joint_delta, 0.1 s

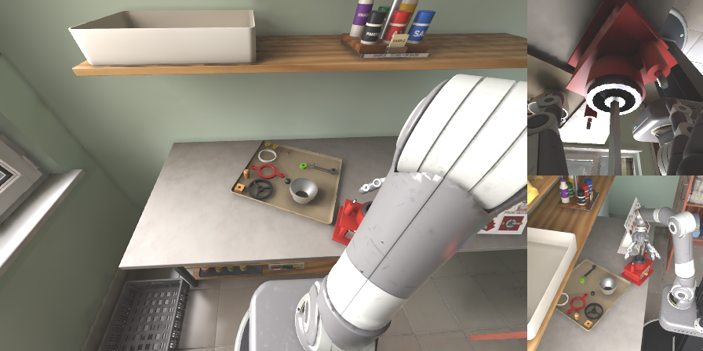R joints 14 11 -40 111 -14 101 80, 334 -234 983, -9 41 -91, -99 -17 2, 152, tips 0 -90 177, 30 124 158, 0 90 179, -30 124 158. Torso joints 634. Base. Camera 19 153 1503, 68 -3 -73, -4 -100 0

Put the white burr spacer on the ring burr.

R506506499483492518488500t500497499i500500500m500501500r500500500 B500500500
